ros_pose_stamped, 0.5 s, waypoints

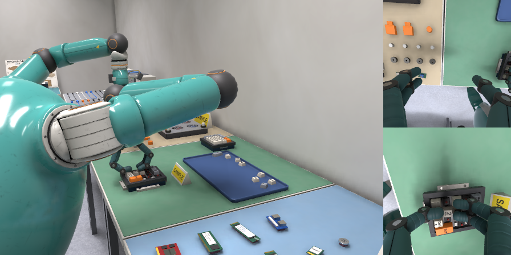R 332 -39 31, 14 -6 -99, 90 -42 15, 14, tips 0 -14 124, 12 18 130, -12 17 130. L 472 186 172, 1 0 -100, -41 -91 0, 97, tips 0 58 145, 12 -57 146, -12 -57 147. Base. Camera -238 -799 417, 71 65 -26, 67 -74 -3
right_pose: {position: {x: 0.3320, y: -0.0385, z: 0.0313}, orientation: {x: 0.842, y: 0.535, z: 0.042, w: 0.061}}
right_gripper: {position: 0.0143}
right_thumb: {thumb_x: 0.0000, thumb_y: -0.0142, thumb_z: 0.1242}
right_index: {index_x: 0.0115, index_y: 0.0175, index_z: 0.1296}
right_middle: {middle_x: -0.0115, middle_y: 0.0170, middle_z: 0.1296}
left_pose: {position: {x: 0.4717, y: 0.1859, z: 0.1715}, orientation: {x: 0.978, y: -0.210, z: 0.003, w: 0.001}}
left_gripper: {position: 0.0975}
left_thumb: {thumb_x: 0.0000, thumb_y: 0.0576, thumb_z: 0.1452}
left_index: {index_x: 0.0115, index_y: -0.0574, index_z: 0.1463}
left_middle: {middle_x: -0.0115, middle_y: -0.0566, middle_z: 0.1468}
base: {forward: 0.0000, left: 0.0000, turn_left: 0.000}

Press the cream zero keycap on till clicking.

right_pose: {position: {x: 0.3907, y: -0.0514, z: 0.0541}, orientation: {x: 0.904, y: 0.421, z: 0.027, w: 0.061}}
right_gripper: {position: 0.0367}
right_thumb: {thumb_x: 0.0000, thumb_y: -0.0312, thumb_z: 0.1338}
right_index: {index_x: 0.0115, index_y: 0.0215, index_z: 0.1304}
right_middle: {middle_x: -0.0115, middle_y: 0.0220, middle_z: 0.1310}
left_pose: {position: {x: 0.4731, y: 0.1858, z: 0.1714}, orientation: {x: 0.978, y: -0.210, z: 0.003, w: 0.001}}
left_gripper: {position: 0.0978}
left_thumb: {thumb_x: 0.0000, thumb_y: 0.0584, thumb_z: 0.1460}
left_index: {index_x: 0.0115, index_y: -0.0574, index_z: 0.1462}
left_middle: {middle_x: -0.0115, middle_y: -0.0574, middle_z: 0.1470}
base: {forward: 0.0001, left: 0.0000, turn_left: 0.000}
